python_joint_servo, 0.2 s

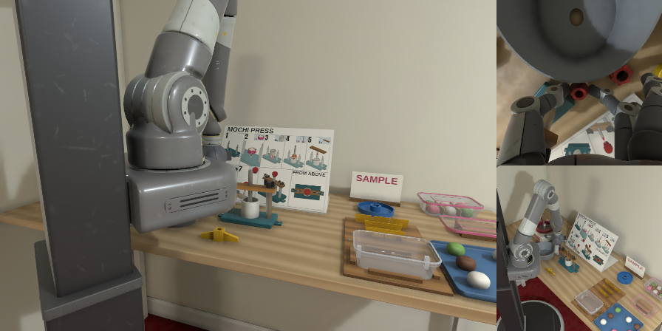R joints -22 26 27 137 -37 26 -5, 304 264 53, 0 0 -100, 29 96 0, 30, tips 0 -28 175, 30 110 168, 0 25 177, -30 109 170. Torso joints 780. Base. Camera -154 -510 355, 60 77 -21, 79 -61 1
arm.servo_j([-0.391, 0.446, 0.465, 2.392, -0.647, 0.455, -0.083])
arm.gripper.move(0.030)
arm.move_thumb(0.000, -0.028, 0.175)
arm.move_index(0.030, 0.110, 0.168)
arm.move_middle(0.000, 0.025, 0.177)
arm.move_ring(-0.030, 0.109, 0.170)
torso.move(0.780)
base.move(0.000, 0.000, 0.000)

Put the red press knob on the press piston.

arm.servo_j([-0.268, 0.353, 0.583, 2.389, -0.546, 0.557, -0.232])
arm.gripper.move(0.015)
arm.move_thumb(0.000, -0.016, 0.172)
arm.move_index(0.030, 0.102, 0.173)
arm.move_middle(0.000, 0.008, 0.171)
arm.move_ring(-0.030, 0.102, 0.173)
